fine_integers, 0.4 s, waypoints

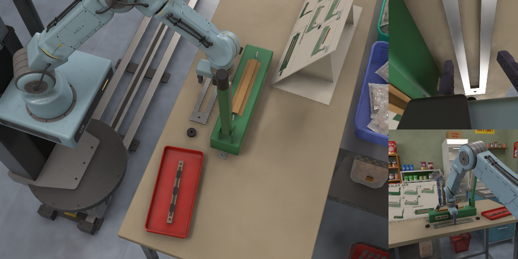R 584 193 27, 0 1 -100, -100 0 0, 64. Base. Camera 823 -599 1329, -18 42 -89, 94 34 -3
58385,19305,2662,-22122,22207,14,6414,0,0,0

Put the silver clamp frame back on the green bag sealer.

57906,18979,1543,-22131,22219,7,5421,1,12,0
